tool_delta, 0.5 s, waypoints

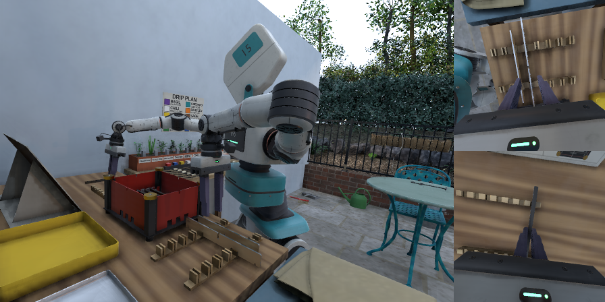R -556 336 1084, -9 99 -11, -76 0 65, 10. L -25 279 652, 8 99 -7, -65 0 -76, 45. Base. Camera 387, 1 14 99, 100 -7 0

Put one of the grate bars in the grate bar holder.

R503498521500500500490 L500500500 B500500500
